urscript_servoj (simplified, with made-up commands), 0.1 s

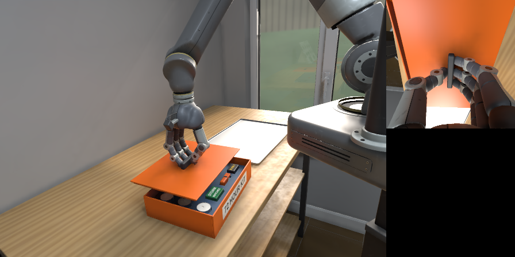R joints -28 29 25 120 -32 40 23, 356 353 131, 0 1 -100, 82 57 1, 8, tips 0 -17 176, 30 15 178, 0 15 178, -30 15 178. Torso joints 860. Base. Camera -290 608 484, 86 -37 -35, -42 -90 -9
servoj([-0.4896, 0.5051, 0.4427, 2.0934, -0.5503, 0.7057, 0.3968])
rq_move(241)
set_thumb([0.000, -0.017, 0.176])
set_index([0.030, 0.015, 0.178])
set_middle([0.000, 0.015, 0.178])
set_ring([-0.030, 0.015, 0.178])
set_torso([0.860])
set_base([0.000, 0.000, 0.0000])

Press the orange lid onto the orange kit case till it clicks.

servoj([-0.4983, 0.4763, 0.4439, 2.1738, -0.5437, 0.6587, 0.4272])
rq_move(255)
set_thumb([0.000, 0.003, 0.166])
set_index([0.030, 0.004, 0.174])
set_middle([0.000, 0.004, 0.174])
set_ring([-0.030, 0.004, 0.174])
